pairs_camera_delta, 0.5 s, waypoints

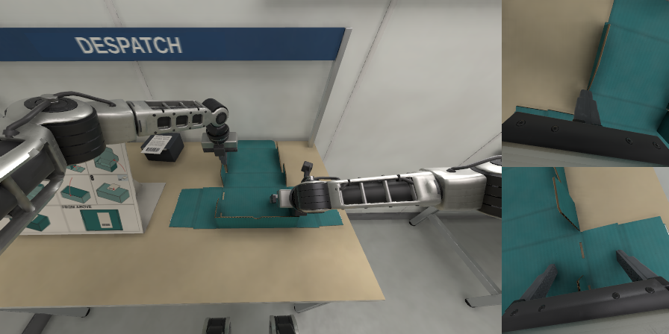R 131 109 556, -1 23 97, 100 0 1, 110. L -100 -23 623, 0 60 80, 100 -3 2, 0. Base. Head -1 46. Camera 1311, 0 -70 -71

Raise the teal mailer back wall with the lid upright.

R: position x=+2 y=+12 z=+12 rotation rx=-0.3 ry=-0.9 rz=-0.9 grip=+1 | L: position x=+2 y=+18 z=-27 rotation rx=+5.9 ry=-0.4 rz=+0.3 | base forward=+0 left=+0 turn_left=+0.0
